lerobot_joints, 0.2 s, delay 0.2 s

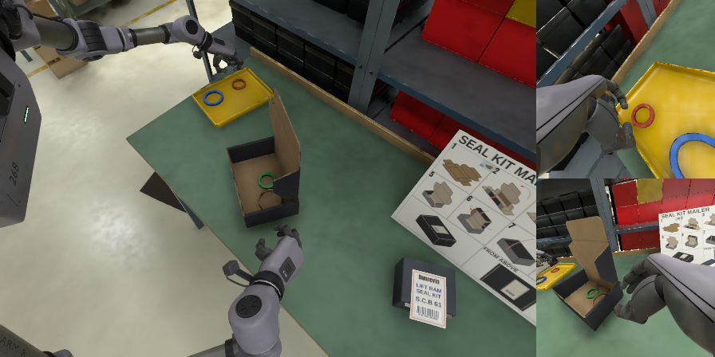R joints -3 23 95 -102 61 165, 432 -148 176, -13 70 -70, 96 28 10, 29, tips 15 25 124, 23 70 125, 5 69 125, -13 69 122, -33 70 109. L joints 4 48 53 -97 38 132, 470 583 69, 4 0 -100, -100 0 -4, 13, tips 15 -27 108, 23 -66 110, 5 -44 74, -11 -40 66, -27 -37 59. Torso joints 617. Base. Camera 400 -399 841, 9 52 -85, 96 -27 -6
{"right_j1.pos": -3.0, "right_j2.pos": 23.3, "right_j3.pos": 94.6, "right_j4.pos": -102.5, "right_j5.pos": 61.0, "right_j6.pos": 164.9, "right_grip.pos": 31, "right_thumb_x.pos": 14.7, "right_thumb_y.pos": 24.9, "right_thumb_z.pos": 124.2, "right_index_x.pos": 22.5, "right_index_y.pos": 69.7, "right_index_z.pos": 125.3, "right_middle_x.pos": 5.0, "right_middle_y.pos": 69.0, "right_middle_z.pos": 124.8, "right_ring_x.pos": -12.8, "right_ring_y.pos": 69.3, "right_ring_z.pos": 121.9, "right_little_x.pos": -32.9, "right_little_y.pos": 70.1, "right_little_z.pos": 109.2, "left_j1.pos": 3.8, "left_j2.pos": 48.5, "left_j3.pos": 52.7, "left_j4.pos": -97.0, "left_j5.pos": 37.8, "left_j6.pos": 132.0, "left_grip.pos": 14, "left_thumb_x.pos": 15.2, "left_thumb_y.pos": -26.8, "left_thumb_z.pos": 108.1, "left_index_x.pos": 22.6, "left_index_y.pos": -66.2, "left_index_z.pos": 109.9, "left_middle_x.pos": 5.0, "left_middle_y.pos": -43.6, "left_middle_z.pos": 74.2, "left_ring_x.pos": -11.3, "left_ring_y.pos": -40.2, "left_ring_z.pos": 65.9, "left_little_x.pos": -27.0, "left_little_y.pos": -37.2, "left_little_z.pos": 59.4, "t1.pos": 617.3, "forward.pos": 0.0, "left.pos": 0.0, "turn_left.pos": 0.0}

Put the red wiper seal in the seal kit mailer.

{"right_j1.pos": -3.0, "right_j2.pos": 23.3, "right_j3.pos": 94.7, "right_j4.pos": -102.5, "right_j5.pos": 61.0, "right_j6.pos": 164.9, "right_grip.pos": 31, "right_thumb_x.pos": 14.7, "right_thumb_y.pos": 24.7, "right_thumb_z.pos": 124.2, "right_index_x.pos": 22.3, "right_index_y.pos": 69.8, "right_index_z.pos": 125.3, "right_middle_x.pos": 5.0, "right_middle_y.pos": 69.1, "right_middle_z.pos": 124.8, "right_ring_x.pos": -12.6, "right_ring_y.pos": 69.3, "right_ring_z.pos": 121.9, "right_little_x.pos": -32.5, "right_little_y.pos": 70.0, "right_little_z.pos": 109.2, "left_j1.pos": 10.4, "left_j2.pos": 40.9, "left_j3.pos": 37.3, "left_j4.pos": -91.2, "left_j5.pos": 34.9, "left_j6.pos": 114.2, "left_grip.pos": 14, "left_thumb_x.pos": 15.3, "left_thumb_y.pos": -26.6, "left_thumb_z.pos": 108.1, "left_index_x.pos": 22.4, "left_index_y.pos": -66.0, "left_index_z.pos": 109.8, "left_middle_x.pos": 5.0, "left_middle_y.pos": -43.6, "left_middle_z.pos": 74.3, "left_ring_x.pos": -11.4, "left_ring_y.pos": -40.2, "left_ring_z.pos": 66.3, "left_little_x.pos": -27.2, "left_little_y.pos": -37.1, "left_little_z.pos": 59.5, "t1.pos": 617.3, "forward.pos": 0.0, "left.pos": 0.0, "turn_left.pos": 0.0}
